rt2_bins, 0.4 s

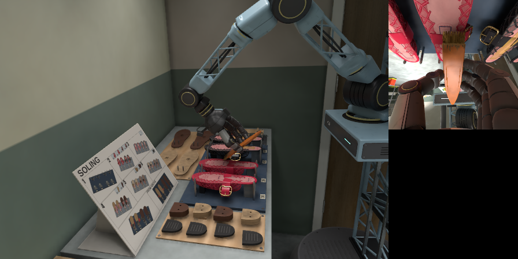R 550 55 148, -66 2 -76, -12 -99 8, 37, tips 0 -31 175, 30 29 178, 0 29 178, -30 29 178. Camera 593 1146 604, 12 -94 -33, -99 -10 -6

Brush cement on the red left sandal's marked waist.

0 112 140 115 128 128 128 218 128 128 128 128 128 128 128 128 128 128 128 128
